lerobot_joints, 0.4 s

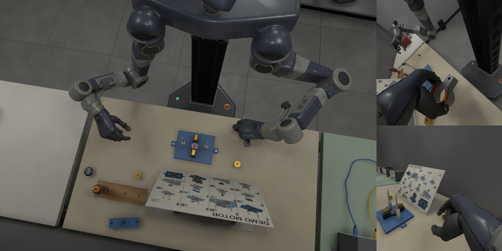R joints 69 23 -27 108 81 -102 -17, 398 -257 1013, 6 62 -78, 88 33 33, 15, tips 15 26 124, 15 68 125, 6 44 74, -10 40 66, -21 39 59. L joints 84 71 -87 118 108 -87 -65, 294 215 966, 0 1 -100, 17 99 1, 49, tips 15 -14 125, 24 -78 125, 6 -78 125, -10 -42 56, -22 -41 51. Torso joints 589. Base. Camera 603 33 2010, -27 -6 -96, -18 98 -1
{"right_j1.pos": 69.2, "right_j2.pos": 23.3, "right_j3.pos": -27.0, "right_j4.pos": 108.2, "right_j5.pos": 81.2, "right_j6.pos": -102.4, "right_j7.pos": -17.2, "right_grip.pos": 16, "right_thumb_x.pos": 15.4, "right_thumb_y.pos": 25.8, "right_thumb_z.pos": 124.3, "right_index_x.pos": 14.9, "right_index_y.pos": 68.2, "right_index_z.pos": 125.3, "right_middle_x.pos": 6.4, "right_middle_y.pos": 43.6, "right_middle_z.pos": 73.8, "right_ring_x.pos": -9.8, "right_ring_y.pos": 40.5, "right_ring_z.pos": 65.6, "right_little_x.pos": -21.0, "right_little_y.pos": 38.7, "right_little_z.pos": 59.4, "left_j1.pos": 84.3, "left_j2.pos": 70.5, "left_j3.pos": -86.9, "left_j4.pos": 118.3, "left_j5.pos": 107.7, "left_j6.pos": -86.9, "left_j7.pos": -65.3, "left_grip.pos": 51, "left_thumb_x.pos": 15.1, "left_thumb_y.pos": -14.0, "left_thumb_z.pos": 124.6, "left_index_x.pos": 24.3, "left_index_y.pos": -77.5, "left_index_z.pos": 125.2, "left_middle_x.pos": 6.5, "left_middle_y.pos": -78.5, "left_middle_z.pos": 125.3, "left_ring_x.pos": -10.4, "left_ring_y.pos": -41.8, "left_ring_z.pos": 56.1, "left_little_x.pos": -21.6, "left_little_y.pos": -40.9, "left_little_z.pos": 51.3, "t1.pos": 588.8, "forward.pos": 0.0, "left.pos": 0.0, "turn_left.pos": 0.0}

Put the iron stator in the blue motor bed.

{"right_j1.pos": 69.2, "right_j2.pos": 23.1, "right_j3.pos": -27.1, "right_j4.pos": 108.0, "right_j5.pos": 81.0, "right_j6.pos": -102.3, "right_j7.pos": -17.6, "right_grip.pos": 16, "right_thumb_x.pos": 15.5, "right_thumb_y.pos": 25.7, "right_thumb_z.pos": 124.4, "right_index_x.pos": 14.7, "right_index_y.pos": 67.7, "right_index_z.pos": 125.3, "right_middle_x.pos": 6.3, "right_middle_y.pos": 43.7, "right_middle_z.pos": 74.1, "right_ring_x.pos": -9.9, "right_ring_y.pos": 40.7, "right_ring_z.pos": 65.2, "right_little_x.pos": -20.7, "right_little_y.pos": 38.8, "right_little_z.pos": 59.4, "left_j1.pos": 83.1, "left_j2.pos": 75.2, "left_j3.pos": -80.2, "left_j4.pos": 131.0, "left_j5.pos": 106.1, "left_j6.pos": -77.1, "left_j7.pos": -35.3, "left_grip.pos": 36, "left_thumb_x.pos": 19.1, "left_thumb_y.pos": -49.0, "left_thumb_z.pos": 114.6, "left_index_x.pos": 22.1, "left_index_y.pos": -59.4, "left_index_z.pos": 121.4, "left_middle_x.pos": 6.1, "left_middle_y.pos": -60.1, "left_middle_z.pos": 120.0, "left_ring_x.pos": -10.6, "left_ring_y.pos": -42.1, "left_ring_z.pos": 55.7, "left_little_x.pos": -21.6, "left_little_y.pos": -41.9, "left_little_z.pos": 50.3, "t1.pos": 590.6, "forward.pos": 0.0, "left.pos": -0.1, "turn_left.pos": 0.0}
